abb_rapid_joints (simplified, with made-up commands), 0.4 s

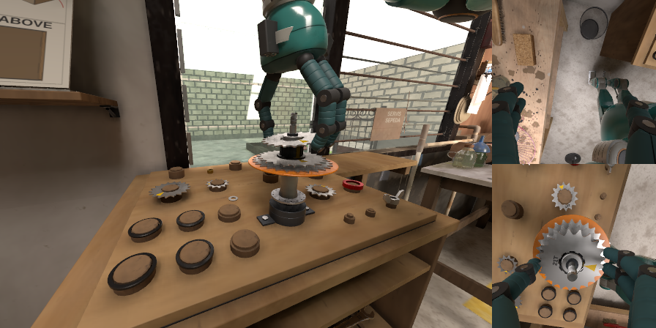R joints 104 81 -62 133 105 -100 -109, 364 -233 153, -2 -14 -99, -99 -11 4, 82, tips 0 -53 146, 12 46 147, -12 46 147. L joints 59 137 -7 111 -39 102 -63, 301 367 361, 0 0 -100, 0 -100 0, 126, tips 0 75 145, 12 -74 147, -12 -74 147. Torso joints 405. Base. Head -30 16. Camera 180 -47 180, 83 -48 -27, -50 -87 0
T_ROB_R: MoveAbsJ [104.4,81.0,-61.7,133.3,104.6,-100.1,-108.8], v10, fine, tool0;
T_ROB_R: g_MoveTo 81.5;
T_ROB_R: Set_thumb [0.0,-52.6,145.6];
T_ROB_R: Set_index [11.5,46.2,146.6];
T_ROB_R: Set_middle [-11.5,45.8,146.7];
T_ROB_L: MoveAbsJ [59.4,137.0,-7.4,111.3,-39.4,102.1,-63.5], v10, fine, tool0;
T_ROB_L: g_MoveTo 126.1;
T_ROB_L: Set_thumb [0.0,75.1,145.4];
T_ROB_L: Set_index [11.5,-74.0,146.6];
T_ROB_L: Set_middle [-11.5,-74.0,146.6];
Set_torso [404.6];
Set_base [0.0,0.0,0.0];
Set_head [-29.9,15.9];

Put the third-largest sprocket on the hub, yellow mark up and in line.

T_ROB_R: MoveAbsJ [101.3,85.6,-59.6,133.7,105.8,-94.7,-113.7], v50, fine, tool0;
T_ROB_R: g_MoveTo 66.8;
T_ROB_R: Set_thumb [0.0,-46.0,145.6];
T_ROB_R: Set_index [11.5,41.0,146.5];
T_ROB_R: Set_middle [-11.5,39.6,146.6];
Set_base [-0.1,0.0,0.0];
